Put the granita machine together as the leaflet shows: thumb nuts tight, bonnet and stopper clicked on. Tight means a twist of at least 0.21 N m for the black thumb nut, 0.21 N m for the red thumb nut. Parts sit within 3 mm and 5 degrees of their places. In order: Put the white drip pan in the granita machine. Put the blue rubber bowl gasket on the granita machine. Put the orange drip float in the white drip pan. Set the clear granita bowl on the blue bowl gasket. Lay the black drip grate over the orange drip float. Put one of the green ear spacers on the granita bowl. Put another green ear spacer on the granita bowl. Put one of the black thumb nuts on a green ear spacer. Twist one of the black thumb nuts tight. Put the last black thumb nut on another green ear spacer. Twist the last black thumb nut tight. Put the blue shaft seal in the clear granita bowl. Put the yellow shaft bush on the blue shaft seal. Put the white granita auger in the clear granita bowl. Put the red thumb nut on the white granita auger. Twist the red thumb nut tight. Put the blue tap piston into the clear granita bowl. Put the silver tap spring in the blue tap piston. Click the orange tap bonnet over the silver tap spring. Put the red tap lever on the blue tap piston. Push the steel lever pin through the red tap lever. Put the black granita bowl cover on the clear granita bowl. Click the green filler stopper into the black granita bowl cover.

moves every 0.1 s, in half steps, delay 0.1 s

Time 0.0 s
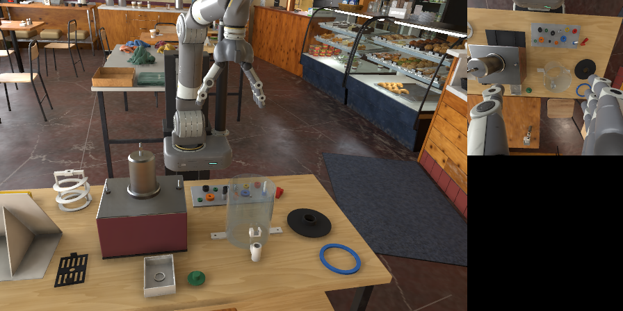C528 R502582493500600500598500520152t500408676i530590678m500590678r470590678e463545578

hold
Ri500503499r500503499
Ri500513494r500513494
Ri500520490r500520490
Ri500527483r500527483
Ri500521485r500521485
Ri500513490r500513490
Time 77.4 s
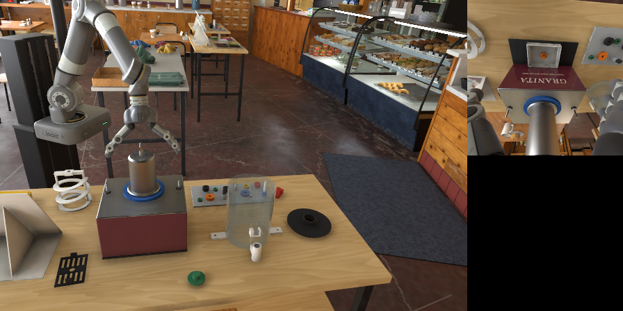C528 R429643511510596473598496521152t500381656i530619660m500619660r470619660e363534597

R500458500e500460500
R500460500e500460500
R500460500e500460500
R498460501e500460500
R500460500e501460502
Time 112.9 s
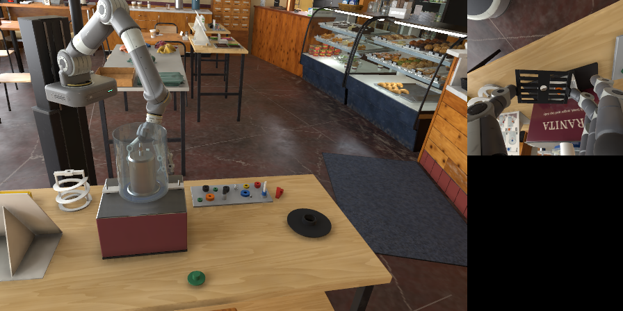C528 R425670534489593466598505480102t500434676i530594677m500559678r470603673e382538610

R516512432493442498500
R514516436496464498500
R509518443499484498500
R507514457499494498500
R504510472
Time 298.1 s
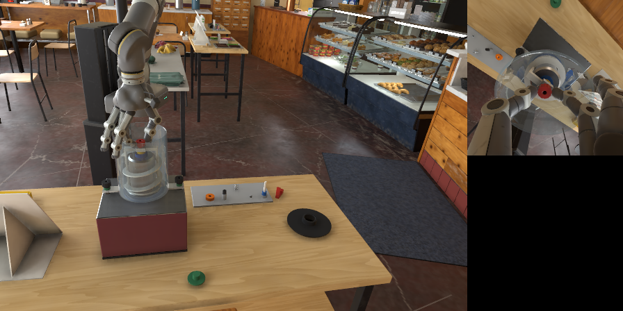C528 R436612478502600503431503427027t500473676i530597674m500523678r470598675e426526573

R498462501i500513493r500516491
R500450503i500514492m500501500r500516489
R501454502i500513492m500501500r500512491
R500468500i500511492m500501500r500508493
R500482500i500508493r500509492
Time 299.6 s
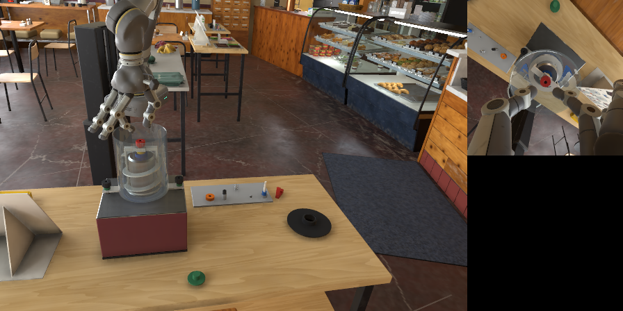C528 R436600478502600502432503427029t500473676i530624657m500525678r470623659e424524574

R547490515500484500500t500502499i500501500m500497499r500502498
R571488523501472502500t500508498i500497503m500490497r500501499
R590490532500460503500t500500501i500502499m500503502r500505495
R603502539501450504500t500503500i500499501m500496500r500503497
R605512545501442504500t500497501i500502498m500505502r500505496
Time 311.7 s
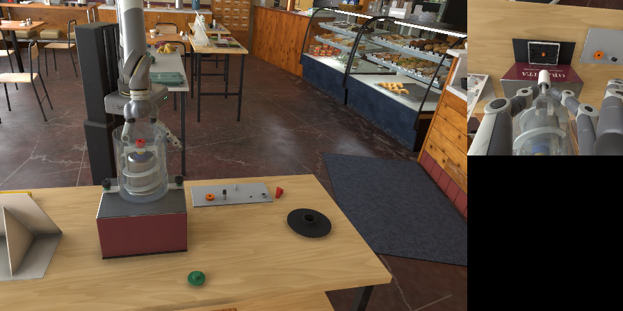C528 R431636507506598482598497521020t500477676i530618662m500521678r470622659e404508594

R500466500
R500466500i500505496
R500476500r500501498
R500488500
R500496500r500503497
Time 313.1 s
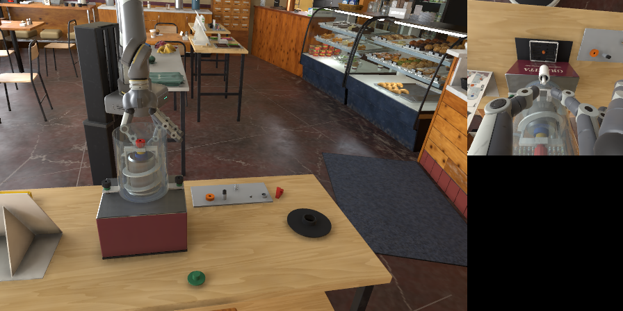C528 R431628507506598482598497521020t500477676i530625657m500521678r470617663e402507599

R517512538500504500500
R539526553500506500500
R561538556500510500500r500506495
R580546554500514500500
R593552549501516502500
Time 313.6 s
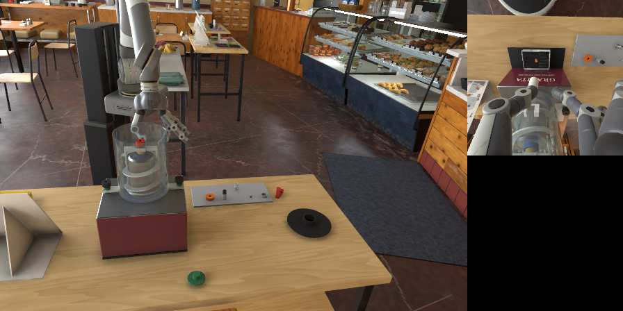C528 R439634518505598482599497515026t500474676i530625657m500523678r470616664e404506603

R599552543501516502500r500505496
R601550539500518500500r500505496
R602548535499520498500r500505496
R602548535502520499500r500504496
R603548532502518499500
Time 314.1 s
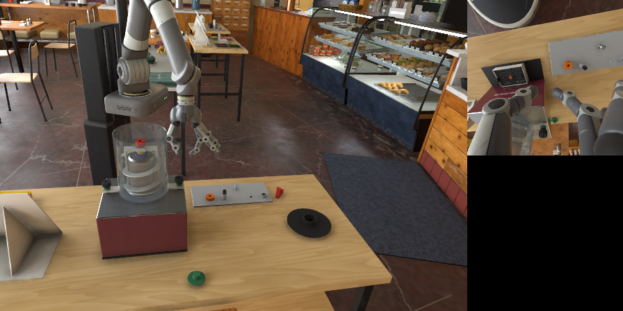C528 R466648530501598482600498497026t500474676i530625657m500523678r470622660e420511597

R603550529499518498500e576540484
R603550529499518498500
R602550530502518499500
R599552530502516499500
R590556529499514498500
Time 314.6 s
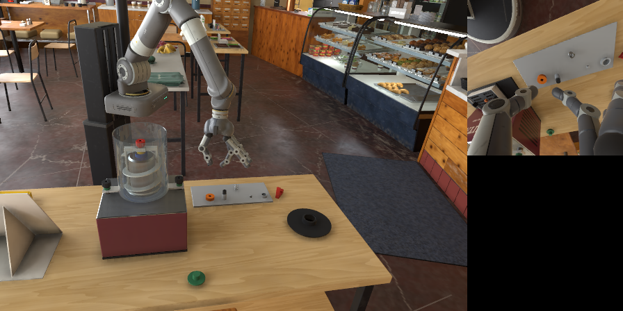C528 R495662538497598483598499479026t500474676i530625657m500523678r470624657e443523593

R577556524499510498500
R556554517500506497500
R533552510500504497500
R514542505499504498500
R504530502
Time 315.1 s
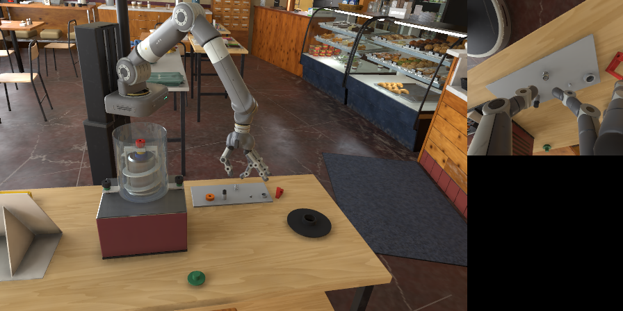C528 R514678544495598483595499469026t500474676i530625657m500523678r470625657e460538593

R500518500
hold
hold
hold
hold
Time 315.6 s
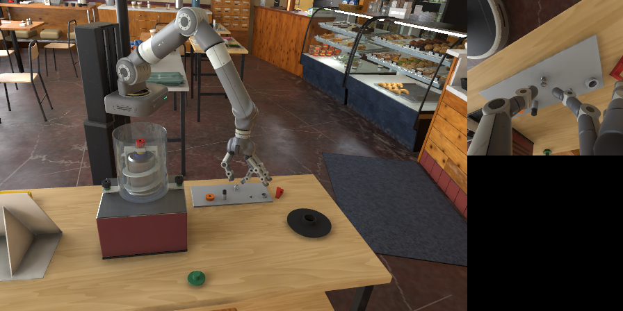C528 R514682544496598483595499468026t500474676i530625657m500523678r470625657e462541592

hold
R498508501
R498518501
R497528500
R499530498
R500524500
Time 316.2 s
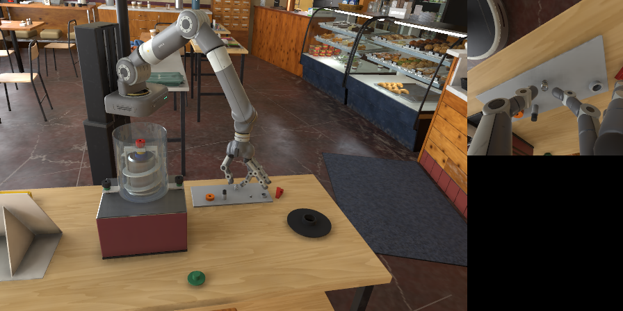C528 R514687544496598483595499468026t500474676i530625657m500523678r470625657e463543592

R500514500
R500506500
hold
hold
Rt500505500m500496500
Rt500506500m500495500
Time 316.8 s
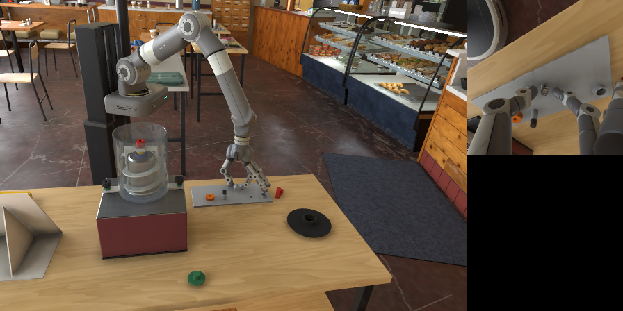C528 R514690544496598483595499468026t500474676i530625657m500523678r470625657e465545591

Rt500506500m500495500
Rt500506500m500495500
Rt500505500m500495500
Rt500502499m500497499
Rt500504498i500496503m500493497r500496504
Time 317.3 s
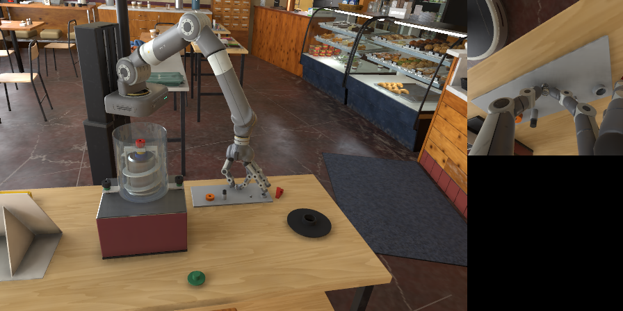C528 R514690544496598483595499468012t500482676i530625657m500517679r470625657e465545591

Ri500493506m500492497r500493506
Rt500505498i500493506r500493506
Ri500492506r500492506
Ri500492506r500492506
Ri500492506r500492506
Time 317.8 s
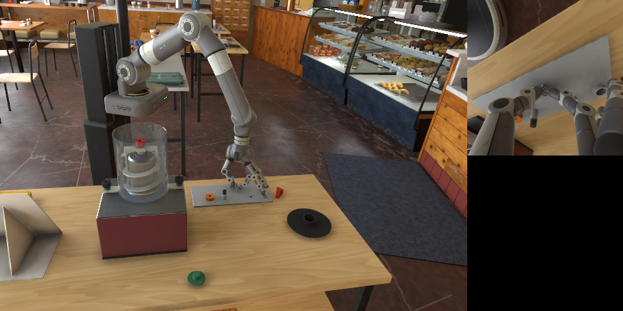C528 R514690544496598483595499468011t500482676i530615665m500516678r470616664e465545591

Ri500492505r500492505
R500498500
R500484500i500495503r500495503
R497466500i500495503r500495503
R485454497500498500500
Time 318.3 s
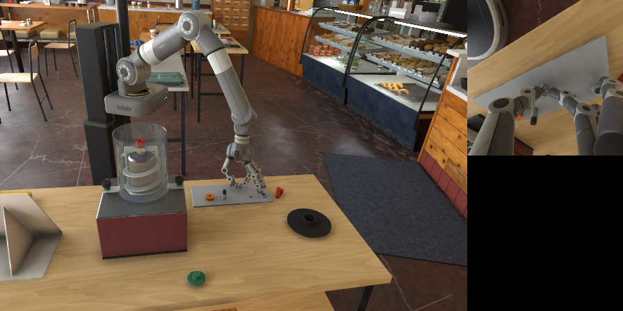C528 R514687544496598483595499468011t500482676i530605671m500516678r470606671e464544591

R467448493500496500500
R439442486500494500500
R418436482500490500500
R406432476501486502500i500498500r500498501
R404430473501484502500
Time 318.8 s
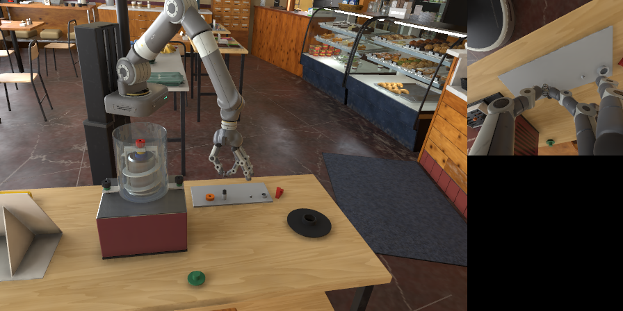C528 R499671541498598482597498475011t500482676i530602673m500516678r470602673e451530592

R404430471501484502500
R403430469501482502500
R404432468501482502500
R405432465501482502500
R406430464501480502500
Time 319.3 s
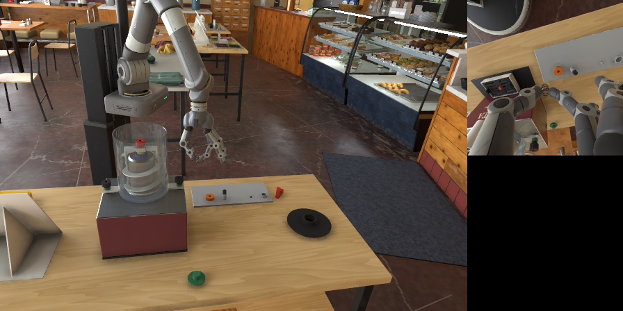C528 R472651532501598482600497493011t500482676i530600673m500516678r470601674e426514595

R407430461501480502500
R407430458500482503500
R407432455500482503500
R412436454501484502500
R419442451501488502500
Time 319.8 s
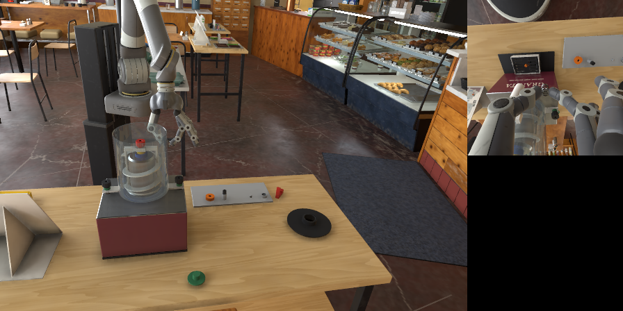C528 R445632522504598482599498512011t500482676i530600673m500516678r470601674e406506603

R432454449501490502500
R448468452500492500500
R467494457500494500500
R485516464
R496526478
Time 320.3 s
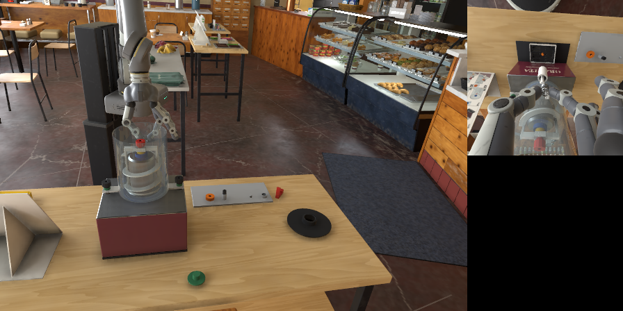C528 R431624509506598483598498520011t500482676i530600673m500516678r470601674e401505603

R500524493498500501500
R498514501
hold
hold
hold
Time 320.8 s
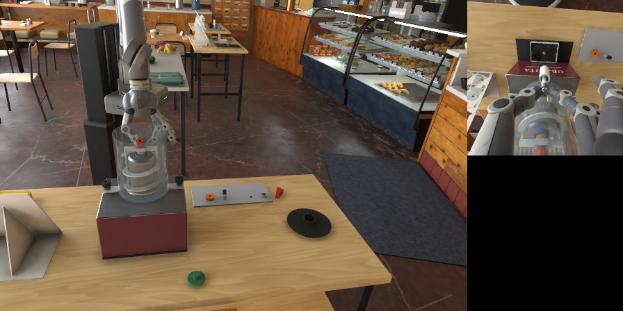C528 R430628507505598483598498520011t500482676i530600673m500516678r470601674e402507598

hold
R499502498502500499500
R497504500
R497508500
R500514500499500498500
R500520500
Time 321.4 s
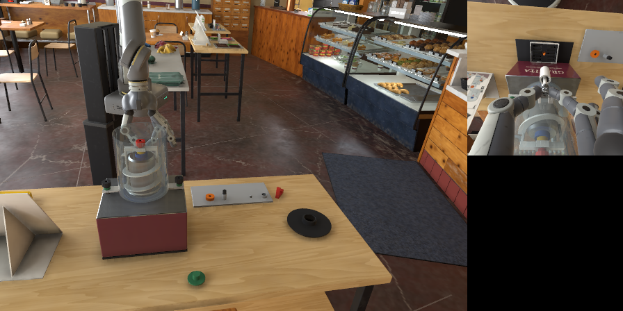C528 R430630507506598483598497520011t500482676i530600673m500516678r470601674e402507598

R500522500
R500522500
R501522502
R501518502
R500514500
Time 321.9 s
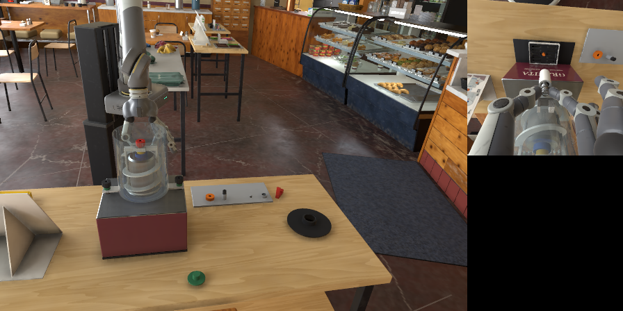C528 R430636507506598483598497520011t500482676i530600673m500516678r470601674e403508595

hold
R500502500
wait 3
Rt500502500m500496499
Rt500501500m500499500
Rt500498500m500501500
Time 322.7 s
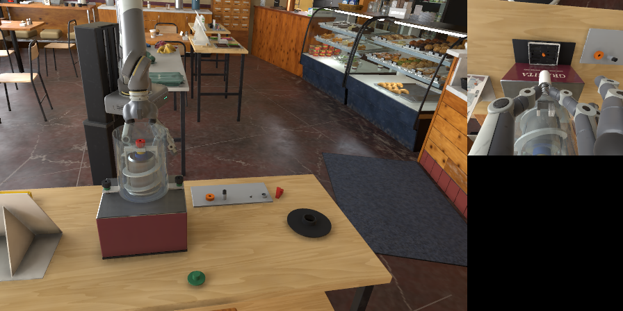C528 R430637507507598483598497520011t500482676i530600673m500517678r470601674e404508594

Rt500497500m500503500
Rt500496500m500504500
Rt500495500i500507496m500505500r500507496
Ri500513492r500515491
Ri500514491r500516489
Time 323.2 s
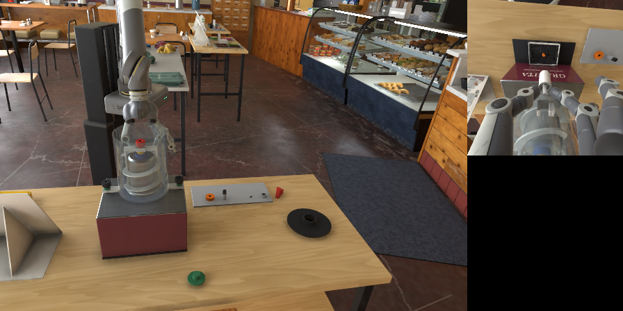C528 R430637507507598483598497520020t500478676i530601672m500521678r470602673e404508594

Ri500512493r500513491
Rt500499500i500508495r500510492
R500494500i500508494r500507494
R500484500i500506495
R500474500i500505496r500502498
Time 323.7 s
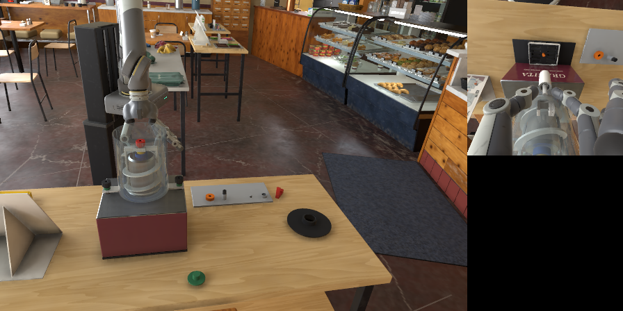C528 R430637507507598483598497520025t500475676i530619661m500523678r470623659e403508594

R500466500r500504496
R500466500i500501499
R498476501
R500488500r500503497
hold
